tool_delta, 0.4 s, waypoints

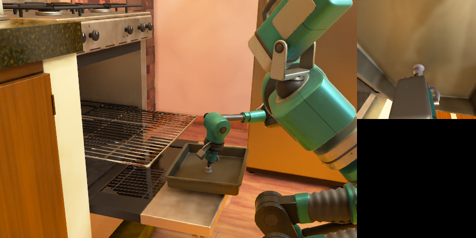R 109 588 1138, -16 98 7, 94 17 -30, 0. Camera 1006, 0 32 95, 100 -1 0

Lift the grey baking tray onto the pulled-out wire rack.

R512519398504501506500
